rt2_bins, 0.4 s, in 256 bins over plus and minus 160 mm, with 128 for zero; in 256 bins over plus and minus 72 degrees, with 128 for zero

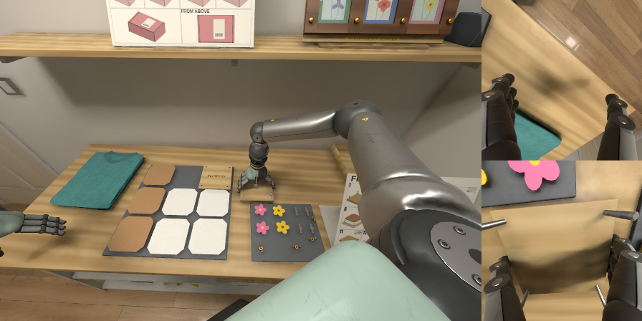R 539 -330 18, -1 0 -100, 49 87 0, 126, tips 0 -88 138, 23 78 144, 0 78 144, -23 78 144. L 647 471 97, -1 -1 -100, -9 100 -1, 126, tips 0 81 142, 23 -80 144, 0 -80 144, -23 -80 144. Base. Head -27 45. Camera 129 -38 692, 63 -33 -71, -46 -89 0

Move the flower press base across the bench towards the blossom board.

0 128 128 125 128 128 128 0 128 128 128 128 128 128 128 128 128 128 128 128 128 128 128 128 128 128 0 128 128 128 128 128 128 128 128 128 128 128 128 128 128 128 128 128
